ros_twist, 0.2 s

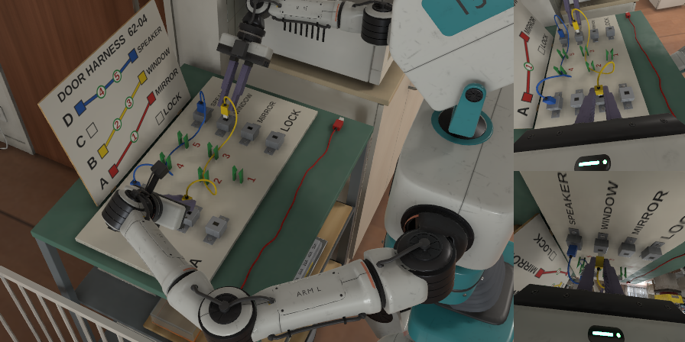R 625 -184 80, 2 70 -71, -100 2 -1, 19. L 564 135 78, 0 -70 -71, -100 1 0, 19. Base. Camera 54 825 1144, 29 -59 -75, -90 -43 0

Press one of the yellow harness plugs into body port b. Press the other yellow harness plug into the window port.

right_twist: {linear: {x: 0.000, y: -0.008, z: 0.000}, angular: {x: 0.03, y: 0.00, z: -0.01}}
right_gripper: {position: 0.000}
left_twist: {linear: {x: -0.004, y: 0.010, z: 0.003}, angular: {x: -0.04, y: -0.01, z: -0.03}}
left_gripper: {position: 0.000}
cmd_vel: {linear: {x: 0.000, y: 0.000}, angular: {z: 0.00}}
